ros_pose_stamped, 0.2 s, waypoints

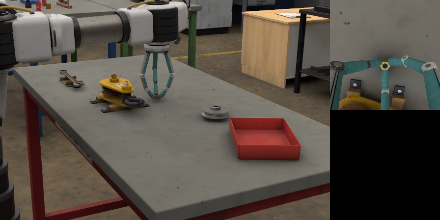R 547 203 19, 0 0 -100, -21 -98 0, 12, tips 0 -13 199, 11 6 200, -10 7 199. Base. Camera 35 -1388 516, 31 90 -31, 95 -32 1
pose: {position: {x: 0.5475, y: 0.2035, z: 0.0191}, orientation: {x: -0.994, y: 0.106, z: 0.000, w: 0.001}}
gripper: {position: 0.0123}
thumb: {thumb_x: 0.0000, thumb_y: -0.0127, thumb_z: 0.1987}
index: {index_x: 0.0111, index_y: 0.0060, index_z: 0.1995}
middle: {middle_x: -0.0104, middle_y: 0.0066, middle_z: 0.1992}
base: {forward: 0.0000, left: 0.0000, turn_left: 0.000}

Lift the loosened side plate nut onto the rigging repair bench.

pose: {position: {x: 0.5480, y: 0.2035, z: 0.0132}, orientation: {x: -0.993, y: 0.114, z: 0.000, w: -0.001}}
gripper: {position: 0.0000}
thumb: {thumb_x: 0.0000, thumb_y: -0.0137, thumb_z: 0.1988}
index: {index_x: 0.0121, index_y: 0.0060, index_z: 0.1995}
middle: {middle_x: -0.0114, middle_y: 0.0066, middle_z: 0.1992}
